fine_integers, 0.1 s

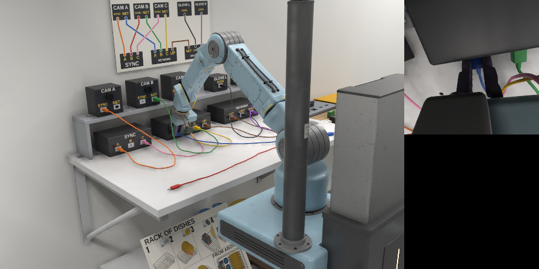R 727 -53 895, 40 0 -91, 0 -100 0, 15. Base. Camera -604 895 1401, 74 -60 -30, -64 -77 -4
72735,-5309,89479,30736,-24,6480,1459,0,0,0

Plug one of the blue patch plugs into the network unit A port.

72862,-5309,89473,30717,109,6674,2959,0,-14,1
